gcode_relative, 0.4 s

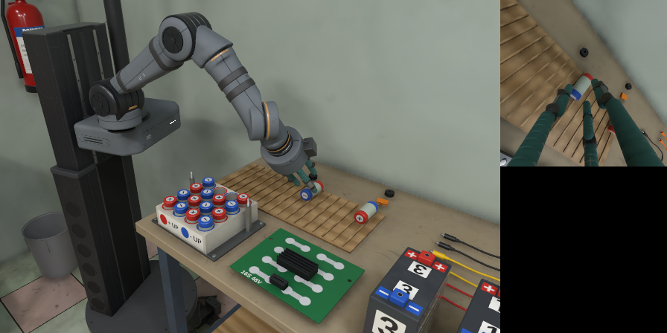R 632 6 61, 22 61 -76, 26 71 65, 47. Base. Camera 816 -867 563, -33 82 -46, 93 37 0

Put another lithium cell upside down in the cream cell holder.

G91 G1 X1.1 Y5.2 Z-22.2
